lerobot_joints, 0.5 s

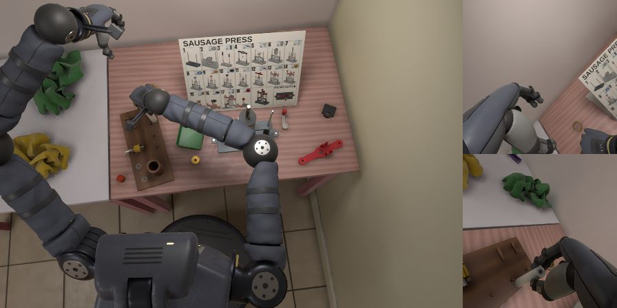R joints 93 -5 -88 71 78 -59 24, 536 217 857, 0 0 -100, 57 82 0, 12, tips 14 31 124, 25 57 126, 6 58 125, -10 40 64, -21 40 58. L joints 135 38 -103 73 99 -84 34, 599 239 1152, 0 0 -100, -100 0 0, 67, tips 15 -6 124, 24 -88 126, 7 -88 125, -10 -41 66, -21 -39 60. Torso joints 518. Base. Camera 150 -136 1869, 26 4 -96, 15 -99 0
{"right_j1.pos": 92.9, "right_j2.pos": -5.5, "right_j3.pos": -87.6, "right_j4.pos": 70.6, "right_j5.pos": 77.6, "right_j6.pos": -58.7, "right_j7.pos": 24.4, "right_grip.pos": 12, "right_thumb_x.pos": 14.1, "right_thumb_y.pos": 31.1, "right_thumb_z.pos": 124.2, "right_index_x.pos": 25.0, "right_index_y.pos": 56.9, "right_index_z.pos": 126.2, "right_middle_x.pos": 6.0, "right_middle_y.pos": 58.3, "right_middle_z.pos": 125.4, "right_ring_x.pos": -9.8, "right_ring_y.pos": 40.4, "right_ring_z.pos": 64.3, "right_little_x.pos": -21.2, "right_little_y.pos": 39.6, "right_little_z.pos": 57.9, "left_j1.pos": 135.4, "left_j2.pos": 37.8, "left_j3.pos": -103.1, "left_j4.pos": 73.4, "left_j5.pos": 98.6, "left_j6.pos": -84.2, "left_j7.pos": 34.4, "left_grip.pos": 70, "left_thumb_x.pos": 15.2, "left_thumb_y.pos": -5.5, "left_thumb_z.pos": 124.3, "left_index_x.pos": 23.9, "left_index_y.pos": -87.6, "left_index_z.pos": 125.5, "left_middle_x.pos": 6.6, "left_middle_y.pos": -87.6, "left_middle_z.pos": 125.5, "left_ring_x.pos": -10.2, "left_ring_y.pos": -40.5, "left_ring_z.pos": 65.9, "left_little_x.pos": -21.1, "left_little_y.pos": -38.9, "left_little_z.pos": 59.7, "t1.pos": 518.0, "forward.pos": 0.0, "left.pos": 0.0, "turn_left.pos": 0.0}

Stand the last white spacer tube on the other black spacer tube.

{"right_j1.pos": 97.1, "right_j2.pos": 0.8, "right_j3.pos": -85.1, "right_j4.pos": 76.0, "right_j5.pos": 82.0, "right_j6.pos": -62.0, "right_j7.pos": 23.1, "right_grip.pos": 0, "right_thumb_x.pos": 15.6, "right_thumb_y.pos": 42.2, "right_thumb_z.pos": 121.4, "right_index_x.pos": 22.9, "right_index_y.pos": 48.6, "right_index_z.pos": 123.8, "right_middle_x.pos": 5.7, "right_middle_y.pos": 53.3, "right_middle_z.pos": 123.1, "right_ring_x.pos": -9.7, "right_ring_y.pos": 40.1, "right_ring_z.pos": 59.6, "right_little_x.pos": -21.0, "right_little_y.pos": 39.6, "right_little_z.pos": 54.4, "left_j1.pos": 135.3, "left_j2.pos": 37.8, "left_j3.pos": -103.1, "left_j4.pos": 73.5, "left_j5.pos": 98.6, "left_j6.pos": -84.2, "left_j7.pos": 34.5, "left_grip.pos": 70, "left_thumb_x.pos": 15.7, "left_thumb_y.pos": -5.9, "left_thumb_z.pos": 124.3, "left_index_x.pos": 23.9, "left_index_y.pos": -87.2, "left_index_z.pos": 125.5, "left_middle_x.pos": 6.6, "left_middle_y.pos": -87.7, "left_middle_z.pos": 125.5, "left_ring_x.pos": -10.2, "left_ring_y.pos": -40.6, "left_ring_z.pos": 66.0, "left_little_x.pos": -20.8, "left_little_y.pos": -38.8, "left_little_z.pos": 59.6, "t1.pos": 518.7, "forward.pos": 0.0, "left.pos": 0.0, "turn_left.pos": 0.0}
